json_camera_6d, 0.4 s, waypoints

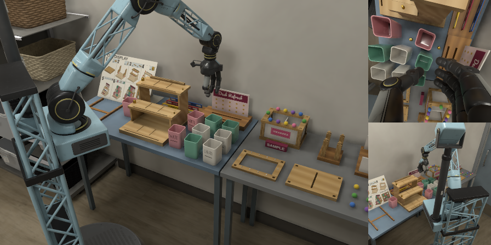R 134 -166 1747, 3 85 53, 39 -49 77, 25, tips 0 -26 176, 30 23 178, 0 23 178, -30 23 178. Base. Camera 1020, -3 -85 -52
{"arm": {"position": [0.134, -0.166, 1.747], "rotation": [-0.919, -0.183, 0.350, 0.394, -0.494, 0.775], "gripper": 0.025, "thumb": [0.000, -0.026, 0.176], "index": [0.030, 0.023, 0.178], "middle": [0.000, 0.023, 0.178], "ring": [-0.030, 0.023, 0.178]}, "base": [0.000, 0.000, 0.000]}

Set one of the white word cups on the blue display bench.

{"arm": {"position": [0.178, -0.088, 1.782], "rotation": [-0.761, -0.317, 0.566, 0.648, -0.415, 0.638], "gripper": 0.025, "thumb": [0.000, -0.026, 0.176], "index": [0.030, 0.023, 0.178], "middle": [0.000, 0.023, 0.178], "ring": [-0.030, 0.023, 0.178]}, "base": [0.000, 0.000, 0.000]}
